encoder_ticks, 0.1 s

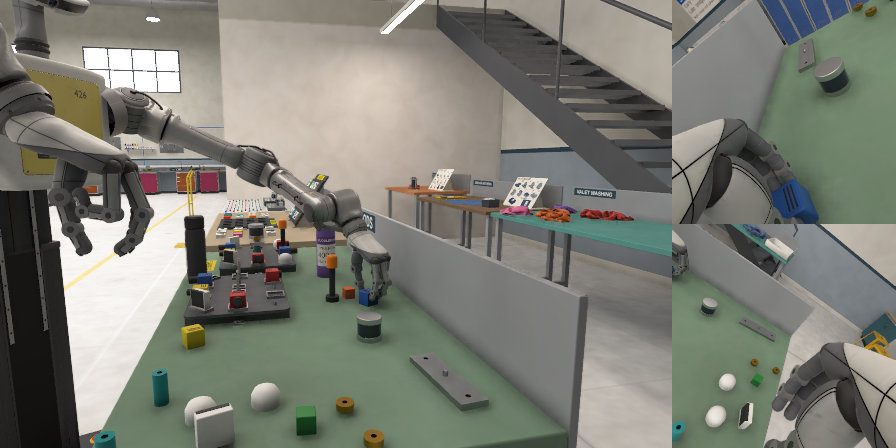R joints 36 87 -42 122 67 -49 32, 594 -393 259, 1 1 -100, 94 34 1, 28, tips 15 29 134, 25 73 136, 7 72 135, -11 43 71. L joints 55 39 -68 69 63 -37 12, 784 204 32, 0 0 -100, -84 54 0, 29, tips 15 -27 134, 26 -71 136, 7 -72 135, -11 -44 65. Torso joints 764. Base. Camera 982 -786 349, -27 95 -15, 96 27 -1
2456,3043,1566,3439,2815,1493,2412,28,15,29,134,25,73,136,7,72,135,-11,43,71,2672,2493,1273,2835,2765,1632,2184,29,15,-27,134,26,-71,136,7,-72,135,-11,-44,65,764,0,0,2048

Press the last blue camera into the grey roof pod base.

2456,3043,1566,3439,2815,1493,2412,28,15,28,134,24,73,136,7,73,135,-11,43,71,2673,2493,1273,2835,2765,1632,2184,15,17,-52,127,24,-57,132,7,-63,131,-11,-45,62,764,0,0,2048
